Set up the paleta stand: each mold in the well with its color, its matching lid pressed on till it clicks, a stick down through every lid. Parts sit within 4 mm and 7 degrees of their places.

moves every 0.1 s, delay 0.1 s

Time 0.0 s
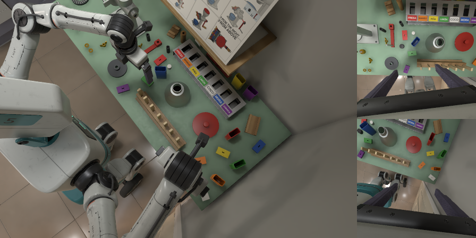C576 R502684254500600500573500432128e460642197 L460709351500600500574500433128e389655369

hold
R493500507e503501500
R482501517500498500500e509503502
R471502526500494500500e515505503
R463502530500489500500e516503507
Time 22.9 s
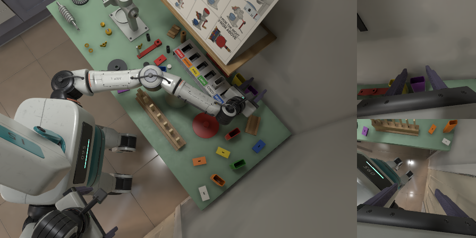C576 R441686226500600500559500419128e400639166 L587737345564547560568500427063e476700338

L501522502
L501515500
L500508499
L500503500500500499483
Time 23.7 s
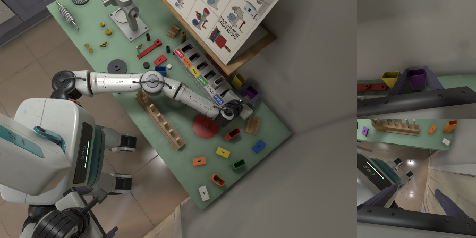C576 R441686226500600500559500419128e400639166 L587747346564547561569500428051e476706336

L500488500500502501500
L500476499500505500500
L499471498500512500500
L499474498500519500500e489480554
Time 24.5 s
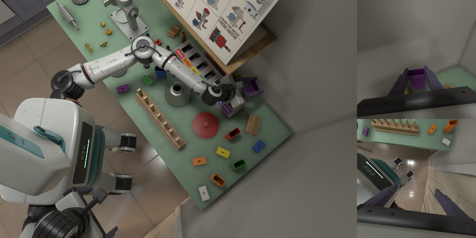C576 R441686226500600500559500419128e400639166 L586732343585547522525501403052e466695370

L492495490500531500500
L490498488500531501500
L489499488499528500500e481495522
L490500490499523500500
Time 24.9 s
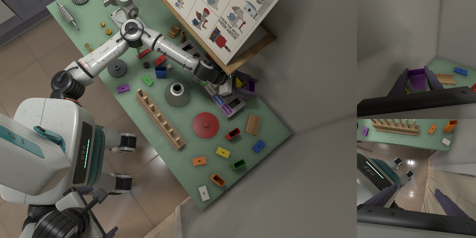C576 R441686226500600500559500419128e400639166 L581730338586547483481500402052e456694384

L490501490500520500500
L489501489501520500500
L487501487501521500500e497522505
Re499500500 L485501484500522500500e500529501
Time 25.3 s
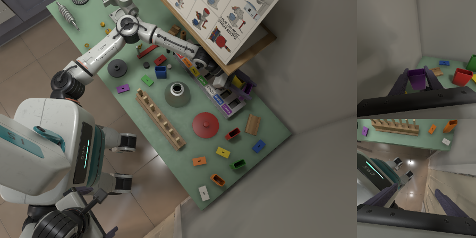C576 R441686226500600500559500419128e400639166 L577731335579547461456501410052e454695387

L482501483500524500500e503524497
L480499483500526500500e506518492
L483500485500522500500e510511489
L488503489500515499500
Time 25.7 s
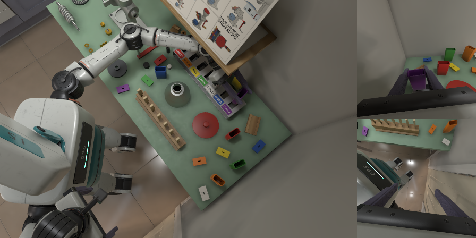C576 R441686226500600500559500419128e400639166 L569731328560547436427500432052e455706386

L493504494500508499500
L498502498500503500500
hold
hold
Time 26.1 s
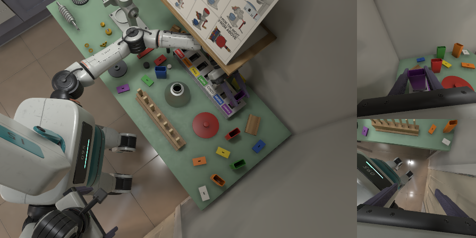C576 R441686226500600500559500419128e400639166 L567732325553547429420500440052e457708383

L501500498
L502500496500500501500
hold
hold
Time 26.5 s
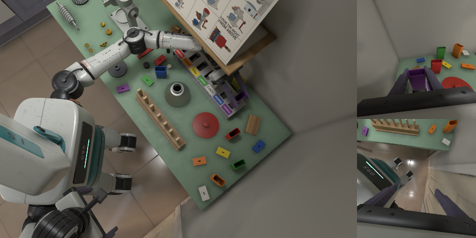C576 R441686226500600500559500419128e400639166 L567732324553547429420499440052e458707382

hold
L500503501
L500506501
L500507500500499499500
L500507500
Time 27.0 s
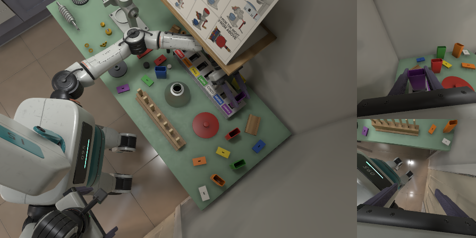C576 R441686226500600500559500419128e400639166 L567733325553548429420499440052e458708382

hold
hold
hold
L499505500
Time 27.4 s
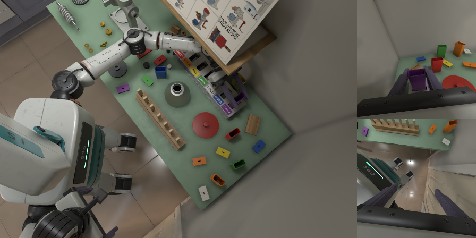C576 R441686226500600500559500419128e400639166 L567735325554547430421500439052e457709383

L499510500
L500514500
L501515500
L500515500
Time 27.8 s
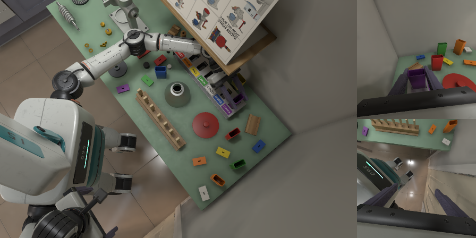C576 R441686226500600500559500419128e400639166 L567739325554547430421500439052e457711383

L500513500
L500510500
L500507500
L500505500
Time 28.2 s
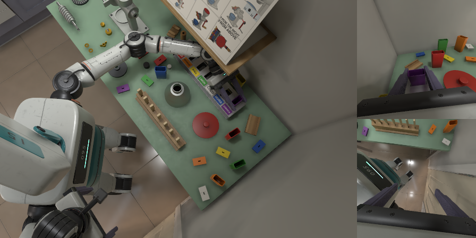C576 R441686226500600500559500419128e400639166 L567745325554547430421500439052e457714382

L500504500
hold
hold
L500501500500501500514
hold
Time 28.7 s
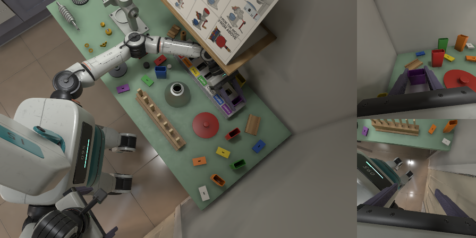C576 R441686226500600500559500419128e400639166 L567746325554547430421500439052e457715382

hold
hold
L500493500500499500500
L500481500e499488504
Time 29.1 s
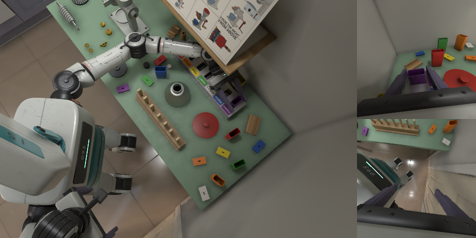C576 R441686226500600500559500419128e400639166 L567746325553547429420500440066e457714382

L500473502
L500472504
L499480514499498499500
L499489528499496499500
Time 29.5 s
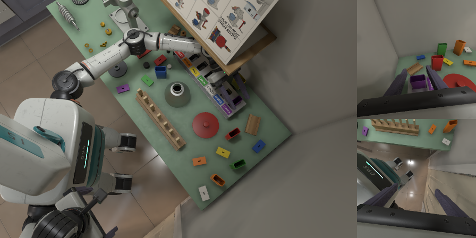C576 R441686226500600500559500419128e400639166 L567736325554547430421500439066e457710383

L501498539499492500500
L505504545501486501500e485496516
L509506544503481503503e486489515
L513504538505479505500
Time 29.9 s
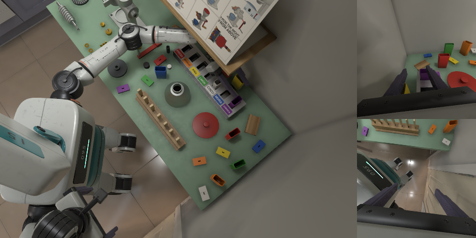C576 R441686226500600500559500419128e400639166 L569735344564548440432500427066e450707390

L513504527505483506500
L510506517503488505500
L506506509502493503500
L502503503
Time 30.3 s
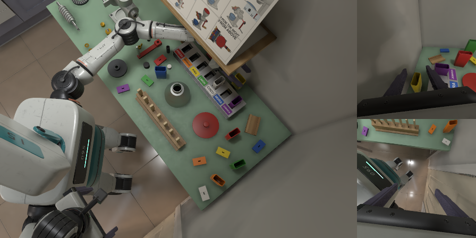C576 R441686226500600500559500419128e400639166 L573737354572555457449500414066e450704390

hold
L500500500
hold
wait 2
L500511500
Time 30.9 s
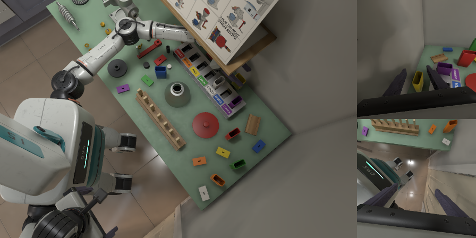C576 R441686226500600500559500419128e400639166 L574737354572556460451500413069e451703390

L500522500
L501524500
L501518500
L500511500
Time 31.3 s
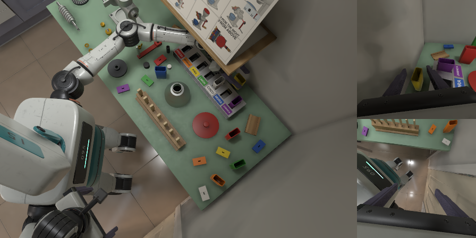C576 R441686226500600500559500419128e400639166 L574745354572556460451500413069e451707390

L499504500500500500460
L500500500500500500460
L500500500500500500460
hold
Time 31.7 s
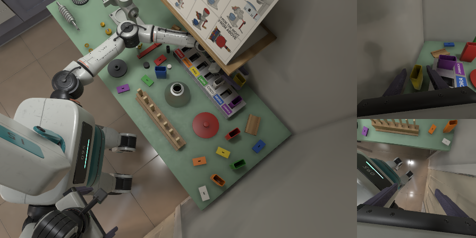C576 R441686226500600500559500419128e400639166 L574747354572556460451500413069e451708390

L500500500500500500460
hold
hold
hold
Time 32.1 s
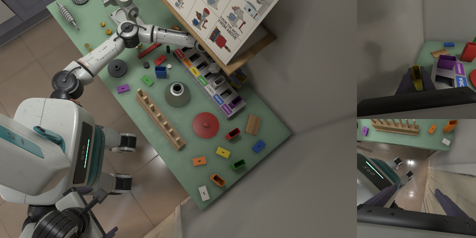C576 R441686226500600500559500419128e400639166 L574747354572556459451500413027e451708390

hold
hold
L500497500500500500495
L499485501499499499500
L497472505499497498500
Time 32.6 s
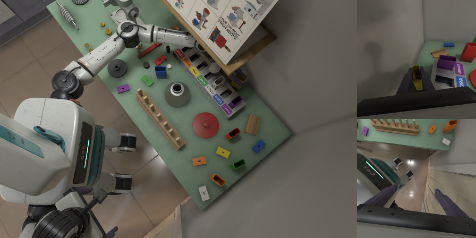C576 R441686226500600500559500419128e400639166 L574746354572556459451500413025e451708390

L491463515498490495500
Re499500500 L484462523496483491500e466481526
L480472523496482491500e464485524
L479484519497483493500
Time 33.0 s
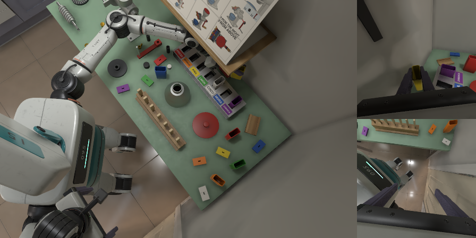C576 R441686226500600500559500419128e400639167 L568730363585546474471501404025e438700399

L481490518498483494500
L476494518499479496500
L466500520499473501500
L461500520499469504500
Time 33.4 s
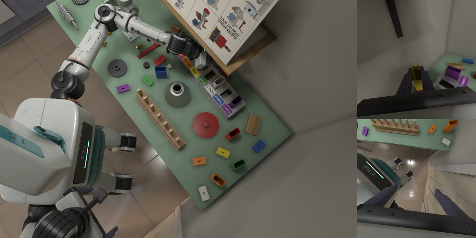C576 R441686226500600500559500419128e400639167 L559728370591541497497500400025e430701403

L459503517499468507500
L459505514498469508500
L461507511497471508500
L468507508496476507500
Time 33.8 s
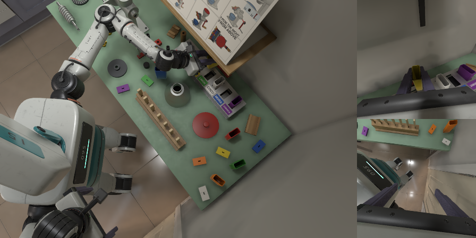C576 R441686226500600500559500419128e400639167 L539729377577551539546499411025e433701402

L477508505497483506500
L487507503499490504500
L495504501
L499502500
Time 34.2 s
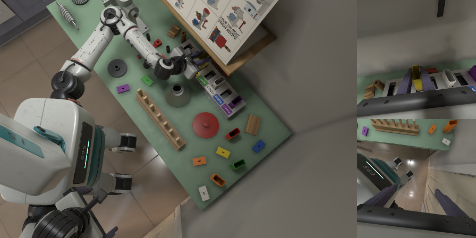C576 R441686226500600500559500419128e400639167 L532732379566555550560500420025e437701400

hold
hold
L501502501
L502505502499499499500
L502507502
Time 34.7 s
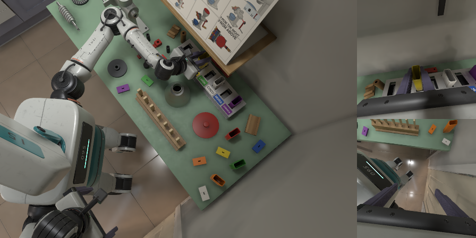C576 R441686226500600500559500419128e400639167 L532733379566556550560500420025e437701400

L501508501500500500500
L500506500
hold
hold
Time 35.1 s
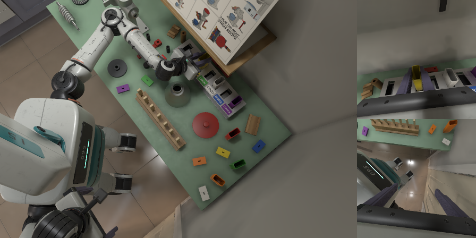C576 R441686226500600500559500419128e400639167 L533735379566555550561500421025e437702400

L500501500
L500505500
L500510500
L500513500
L500515500
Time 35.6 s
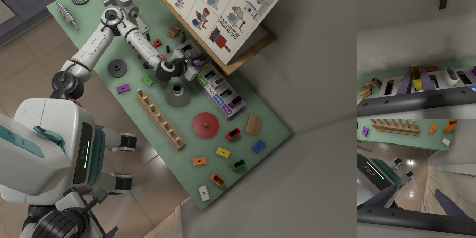C576 R441686226500600500559500419128e400639167 L533738379566555550561500420025e437703400

L500514500
L500513499
L500510499
L500508500
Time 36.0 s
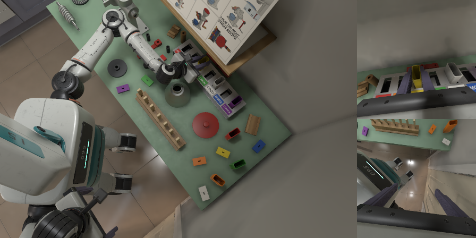C576 R441686226500600500559500419128e400639167 L533744379566555550561500420025e437705400

L499505501
L499503500
L500503500
hold
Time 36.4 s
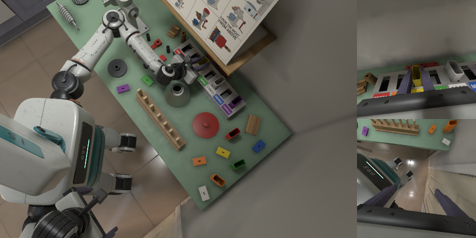C576 R441686226500600500559500419128e400639167 L533746379567555550561499421025e437705400

hold
L500502500
L500501499500500500514
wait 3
L500500500
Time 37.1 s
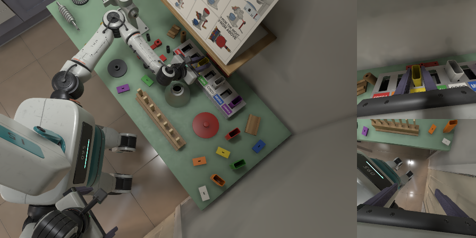C576 R441686226500600500559500419128e400639167 L533746379566555550561500420040e437705400

hold
L500497501
L500486500
L500475499
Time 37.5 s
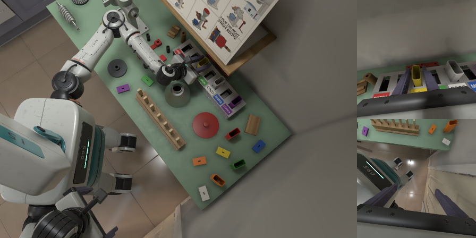C576 R441686226500600500559500419128e400639167 L533745379566555550561500421039e437705400

L501474496
L504480490499500501500
L510486475498500503500
L515490460497501504506
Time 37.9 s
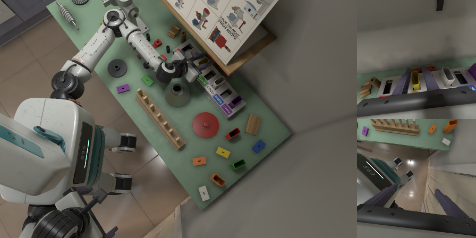C576 R441686226500600500559500419128e400639167 L535734374565558549561500420039e442702397

L517494451496501505500e539494470
L518497449496501505500e539493466
L518498449496501505500e536494463
Re500500499 L518500449496501505500e532495461
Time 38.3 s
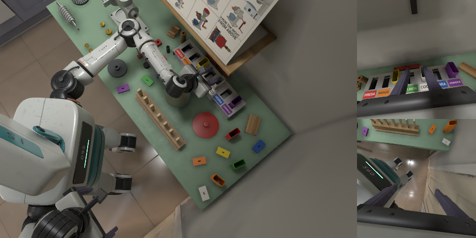C576 R441686226500600500559500419128e400638166 L542733351561565545559500420045e458700382

L518499448496502505500
L518500449496503506500
L518500449496503505500
L518500449496502505500
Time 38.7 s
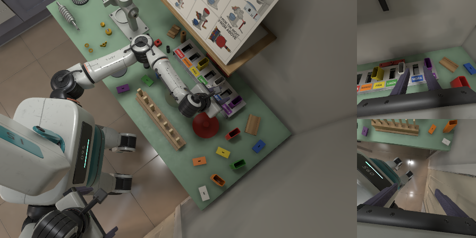C576 R441686226500600500559500419128e400638166 L550733329556573539557500418045e470698363

L518500448496502505500e517492450
L518499448496503505500e512490450
L518500451497503504500
L516502456497503504500
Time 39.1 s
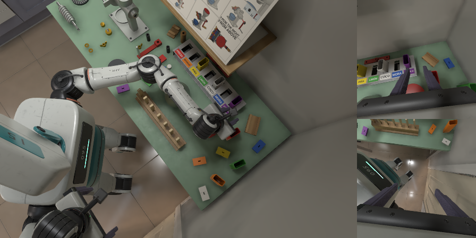C576 R441686226500600500559500419128e400639167 L557733306551580533555500416045e476695339

L512504467498502503500
L508505479498501501500
L505503490499501500500
hold
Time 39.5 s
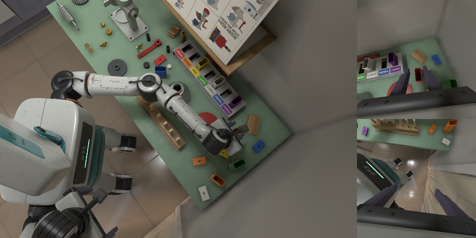C576 R441686226500600500559500419128e400639167 L561734296548582531553500415045e476694327

hold
L500500501
L500502501
L501510501
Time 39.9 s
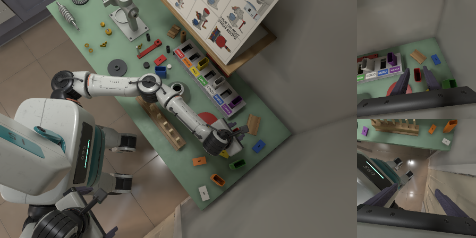C576 R441686226500600500559500419128e400639167 L561734296549582530553500415045e476694327

L501518500
L501524500500499500500
L501525500
L501522500
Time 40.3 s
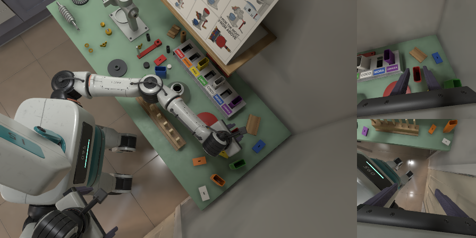C576 R441686226500600500559500419128e400639167 L561743296548582531554500416045e476698327

L501515500
L500508500
hold
hold
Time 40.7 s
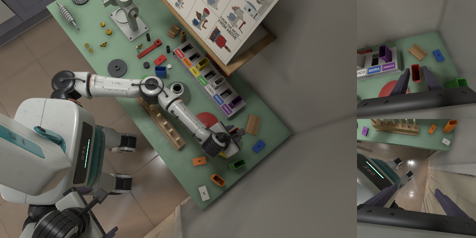C576 R441686226500600500559500419128e400639167 L562748296548582531553500416045e476702328

L500500501500500500475
hold
hold
hold
hold
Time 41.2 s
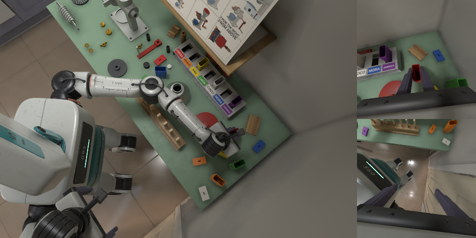C576 R441686226500600500559500419128e400639167 L562748296549582531553500415025e476702328

hold
L499498500
L497488503e500492505
L493477508e501486512
L482473520500499500500e499489531
L472475530499498501500e498492542
